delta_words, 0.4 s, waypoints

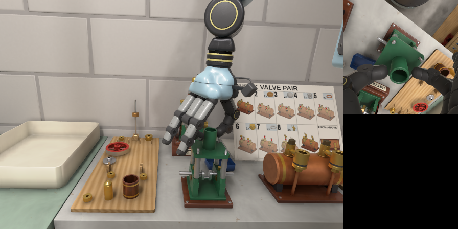R 103 206 488, -4 100 -1, -84 -4 -54, 42, tips 0 -35 157, 30 106 171, 0 30 160, -30 106 171. Base. Camera 376, 1 29 96, 100 -4 0

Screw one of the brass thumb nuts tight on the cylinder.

R right 0 open 2t500500501i500518486m500502500r500517487 B500500500
